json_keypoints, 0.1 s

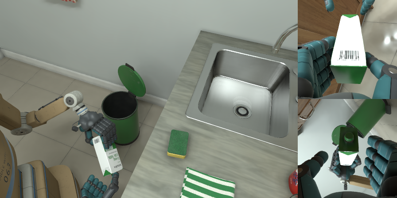R 438 -93 503, 51 82 -24, -73 26 -64, 92, tips 0 -62 181, 43 57 184, 14 57 184, -14 57 184, -43 57 184. L 487 87 533, 29 -71 -64, -72 27 -63, 55, tips 0 46 180, 43 -35 183, 14 -35 183, -14 -35 183, -43 -35 183. Camera 477 -531 1550, 24 60 -76, 93 -38 0
{"right": {"points": [376.9, -191.7, 532.1, 479.1, -107.5, 538.5, 397.3, -78.0, 467.0], "thumb": [0.0, -61.5, 180.5], "index": [42.7, 56.8, 183.7], "middle": [14.2, 56.8, 183.7], "ring": [-14.2, 56.8, 183.7], "little": [-42.7, 56.8, 183.7]}, "left": {"points": [451.7, 172.5, 609.9, 459.4, 97.0, 509.6, 513.9, 76.7, 557.4], "thumb": [0.0, 46.5, 180.2], "index": [42.7, -34.6, 183.5], "middle": [14.2, -34.6, 183.5], "ring": [-14.2, -34.6, 183.5], "little": [-42.7, -34.6, 183.5]}}

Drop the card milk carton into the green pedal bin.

{"right": {"points": [359.9, -218.0, 539.3, 472.6, -137.8, 555.5, 370.2, -100.5, 465.4], "thumb": [0.0, -76.7, 180.4], "index": [42.7, 70.8, 183.7], "middle": [14.2, 70.8, 183.7], "ring": [-14.2, 70.8, 183.7], "little": [-42.7, 70.8, 183.7]}, "left": {"points": [464.4, 211.6, 619.8, 485.4, 145.5, 517.3, 527.6, 126.5, 555.9], "thumb": [0.0, 34.7, 178.2], "index": [42.7, -29.2, 182.6], "middle": [14.2, -30.2, 182.6], "ring": [-14.2, -30.2, 182.6], "little": [-42.7, -29.2, 182.6]}}
